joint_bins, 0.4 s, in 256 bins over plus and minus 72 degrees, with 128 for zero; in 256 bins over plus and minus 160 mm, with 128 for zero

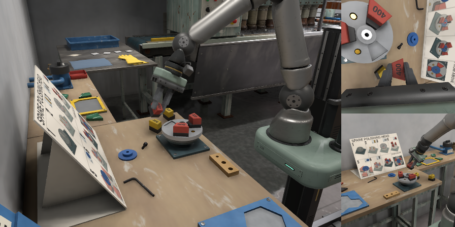R joints 56 12 38 116 17 32 50, 533 -123 117, 47 14 -87, 87 9 48, 25. Torso joints 432. Base. Camera 842 655 471, -38 -83 -41, -91 41 1

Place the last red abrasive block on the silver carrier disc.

126 125 125 130 138 131 148 1 128 128 128 128
